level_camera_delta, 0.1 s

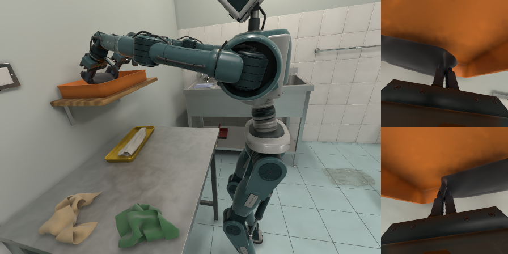R -444 97 1043, -71 69 14, -24 -5 -97, 6. L -495 99 859, -68 70 24, -31 3 -95, 7. Base. Camera 1330, -4 42 91, 99 10 0

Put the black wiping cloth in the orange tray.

R493512502500501501497 L492512503500500500497
